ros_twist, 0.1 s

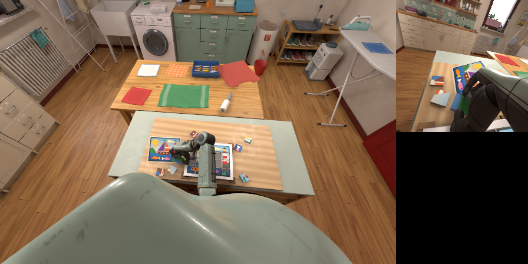R 263 406 57, -33 -8 -94, -25 97 1, 24, tips 23 26 130, 23 85 131, 8 54 76, -14 51 67. Base. Head 46 55. Camera 79 52 912, 39 41 -82, 72 -69 0

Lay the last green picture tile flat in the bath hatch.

twist: {linear: {x: 0.145, y: -0.135, z: -0.017}, angular: {x: 0.01, y: 0.01, z: 1.16}}
gripper: {position: 0.009}
thumb: {thumb_x: 0.000, thumb_y: 0.000, thumb_z: 0.000}
index: {index_x: 0.000, index_y: 0.000, index_z: 0.000}
middle: {middle_x: 0.000, middle_y: 0.000, middle_z: 0.000}
ring: {ring_x: 0.000, ring_y: 0.000, ring_z: 0.000}
cmd_vel: {linear: {x: 0.000, y: 0.000}, angular: {z: 0.00}}
head: {pan: 0.00, tilt: 0.00}
